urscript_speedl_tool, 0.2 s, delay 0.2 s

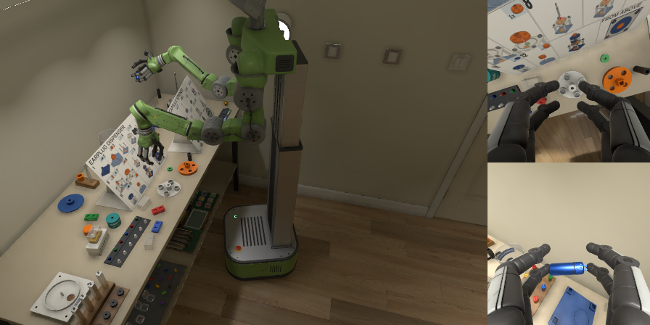R -597 789 1709, -92 40 -5, -16 -23 96, 55, tips 18 -36 146, 18 35 147, -18 37 147, -18 -37 147. L -432 970 1192, 0 100 0, 58 0 82, 28, tips 18 22 147, 18 -22 146, -18 -22 146, -18 22 146. Base. Camera 1150, -1 64 77, 100 1 0

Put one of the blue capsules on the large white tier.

speedl(in_tool([0.001, -0.001, -0.002, 0.00, 0.00, 0.00]), a=5) # right
rq_move(144) # right
set_thumb([0.000, 0.000, 0.000]) # right
set_index([0.000, 0.000, 0.000]) # right
set_middle([0.000, 0.000, 0.000]) # right
set_ring([0.000, 0.000, 0.000]) # right
speedl(in_tool([-0.002, -0.001, 0.000, 0.00, 0.00, 0.00]), a=5) # left
rq_move(198) # left
set_thumb([0.000, 0.000, 0.000]) # left
set_index([0.000, 0.000, 0.000]) # left
set_middle([0.000, 0.000, 0.000]) # left
set_ring([0.000, 0.000, 0.000]) # left
set_base([-0.004, 0.031, -0.01])
